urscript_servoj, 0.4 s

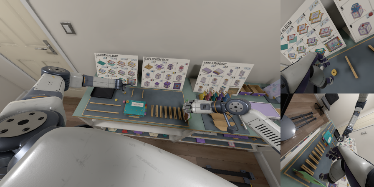R joints 40 60 -57 110 91 -55 -77, 469 -189 222, 35 7 -93, -25 97 -2, 60, tips 15 9 125, 21 84 125, 4 84 125, -12 85 122, -27 87 109. L joints 61 53 -103 87 24 -48 97, 563 359 74, 0 -1 -100, -91 -42 1, 38, tips 15 -20 124, 23 -73 125, 7 -73 125, -10 -40 66, -22 -40 59. Torso joints 820. Base. Head 21 55. Camera 118 26 771, 54 20 -82, 36 -93 0
servoj([0.7052, 1.0398, -0.9911, 1.9278, 1.5876, -0.9617, -1.3361]) # right
rq_move(96) # right
set_thumb([0.015, 0.009, 0.125]) # right
set_index([0.021, 0.084, 0.125]) # right
set_middle([0.004, 0.084, 0.125]) # right
set_ring([-0.012, 0.085, 0.122]) # right
set_little([-0.027, 0.087, 0.109]) # right
servoj([1.0691, 0.9332, -1.7948, 1.5234, 0.4258, -0.8464, 1.6994]) # left
rq_move(154) # left
set_thumb([0.015, -0.020, 0.124]) # left
set_index([0.023, -0.073, 0.125]) # left
set_middle([0.007, -0.073, 0.125]) # left
set_ring([-0.010, -0.040, 0.066]) # left
set_little([-0.022, -0.040, 0.059]) # left
set_torso([0.820])
set_base([0.000, 0.000, 0.0000])
set_head([0.3643, 0.9580])

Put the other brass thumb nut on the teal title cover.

servoj([0.7051, 1.0399, -0.9911, 1.9288, 1.5872, -0.9613, -1.3354]) # right
rq_move(97) # right
set_middle([0.004, 0.084, 0.126]) # right
servoj([1.0104, 0.8596, -1.7564, 1.4452, 0.4116, -0.9490, 1.8310]) # left
set_little([-0.021, -0.039, 0.059]) # left
